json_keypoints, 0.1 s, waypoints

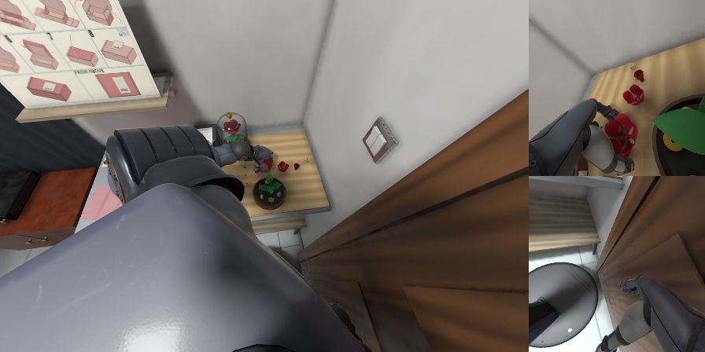R 153 -164 807, -43 0 -90, 89 15 -43, 96, tips 15 -12 123, 21 106 124, 4 106 125, -13 107 122, -28 104 102. L 376 404 844, 0 0 -100, -99 -12 0, 78, tips 15 0 124, 23 -95 127, 6 -90 125, -10 -40 66, -22 -39 59. Base. Head 51 60. Camera 92 52 1536, 31 38 -87, 77 -63 0
{"right": {"points": [204.4, -164.2, 915.2, 100.9, -172.3, 831.6, 204.5, -155.3, 782.3], "thumb": [14.9, -12.0, 123.1], "index": [21.1, 105.7, 124.2], "middle": [3.9, 106.3, 125.3], "ring": [-12.6, 106.7, 121.6], "little": [-28.2, 104.4, 102.2]}, "left": {"points": [376.5, 404.2, 964.0, 327.8, 398.4, 844.1, 424.7, 409.7, 843.9], "thumb": [14.9, -0.3, 124.3], "index": [23.2, -95.3, 127.3], "middle": [6.3, -90.3, 125.1], "ring": [-10.3, -40.3, 65.6], "little": [-21.7, -39.2, 59.4]}, "base": [0.0, 0.0, 0.000], "head": [0.885, 1.051]}

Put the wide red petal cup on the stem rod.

{"right": {"points": [203.7, -164.5, 915.5, 100.7, -172.2, 831.3, 204.6, -155.4, 782.6]}, "left": {"points": [376.2, 403.8, 964.6, 328.7, 398.8, 844.5, 424.0, 409.3, 844.6], "thumb": [15.0, -4.7, 125.2], "index": [23.1, -102.1, 126.1], "middle": [6.3, -88.1, 125.1], "ring": [-10.4, -40.5, 65.6], "little": [-21.5, -39.2, 59.0]}, "base": [0.3, 0.1, 0.000], "head": [0.868, 1.047]}
